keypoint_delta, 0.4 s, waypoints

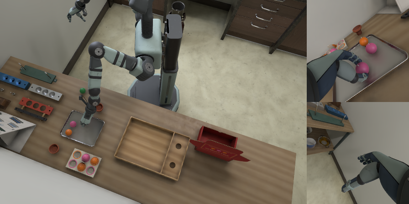R -506 1156 1115, 0 100 0, -100 0 -2, 81, tips 13 -10 103, 18 89 104, 3 90 105, -11 90 102. L -414 1324 442, -27 96 10, 32 -1 95, 34, tips 13 -15 104, 20 -61 105, 6 -62 106, -9 -34 55. Base. Camera 1354, 2 92 40, 100 -2 0

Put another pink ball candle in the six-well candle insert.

R500500500 L500441491493501482504500511t501488498i499506499m499507498r500500497 B500500500
